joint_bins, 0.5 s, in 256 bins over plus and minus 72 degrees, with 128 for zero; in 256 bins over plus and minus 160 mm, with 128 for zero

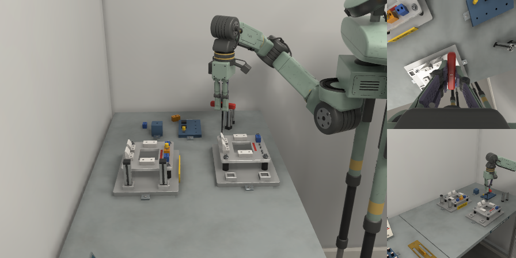R joints 58 110 -57 112 -58 110 -99, 593 23 172, 1 0 -100, -26 -96 0, 14. Torso joints 569. Base. Camera 527 1350 669, 11 -91 -40, -99 -12 -1

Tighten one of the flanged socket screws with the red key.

128 127 127 129 127 127 128 0 128 128 128 128
